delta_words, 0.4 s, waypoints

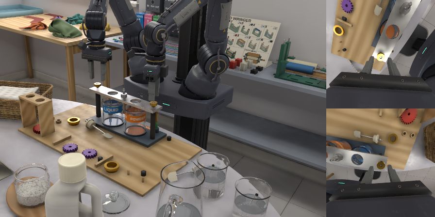R -245 452 1307, 0 100 0, -93 0 36, 41. L -13 453 1135, 0 100 0, 29 0 96, 40. Base. Camera 1385, 2 41 91, 100 -5 0

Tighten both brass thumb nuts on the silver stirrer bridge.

R left 1 down 28 L right 1 down 27 away 1 tipaway 0 B500500500
